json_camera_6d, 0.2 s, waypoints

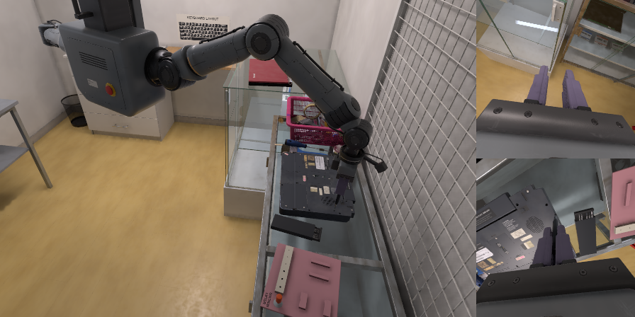R 329 98 958, -3 80 60, -40 54 -74, 9. L -395 -495 1623, 73 52 44, 4 60 -80, 26. Base. Camera 1758, 2 -80 -60
{"right": {"position": [0.329, 0.098, 0.958], "rotation": [0.915, 0.261, -0.308, -0.402, 0.542, -0.738], "gripper": 0.009}, "left": {"position": [-0.395, -0.495, 1.623], "rotation": [0.681, -0.601, -0.418, 0.045, 0.605, -0.795], "gripper": 0.026}, "base": [0.000, 0.000, 0.000]}

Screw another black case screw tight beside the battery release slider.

{"right": {"position": [0.361, 0.080, 0.984], "rotation": [0.965, 0.171, -0.200, -0.263, 0.581, -0.770], "gripper": 0.000}, "left": {"position": [-0.395, -0.494, 1.623], "rotation": [0.681, -0.601, -0.419, 0.045, 0.605, -0.795], "gripper": 0.026}, "base": [0.000, 0.000, 0.000]}
